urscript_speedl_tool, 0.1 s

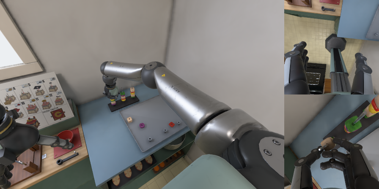R -214 599 643, -13 93 34, 98 17 -9, 0, tips 0 -31 146, 23 12 146, 0 -15 123, -23 -20 110. L -289 363 129, 0 100 0, 85 0 53, 126, tips 0 76 145, 23 -74 147, 0 -74 147, -23 -74 147. Base. Head -32 42. Camera 728, 0 67 74, 100 0 0

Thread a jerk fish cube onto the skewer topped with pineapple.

speedl(in_tool([0.000, 0.000, 0.000, 0.00, 0.00, 0.00]), a=5) # right
rq_move(246) # right
set_thumb([0.000, 0.000, 0.000]) # right
set_index([0.000, 0.009, 0.004]) # right
set_middle([0.000, 0.000, 0.000]) # right
set_ring([0.000, 0.000, 0.000]) # right
speedl(in_tool([0.000, 0.000, 0.000, 0.00, 0.00, 0.00]), a=5) # left
rq_move(0) # left
set_thumb([0.000, 0.000, 0.000]) # left
set_index([0.000, 0.000, 0.000]) # left
set_middle([0.000, 0.000, 0.000]) # left
set_ring([0.000, 0.000, 0.000]) # left
set_base([0.000, 0.000, 0.00])
set_head([0.00, 0.00])
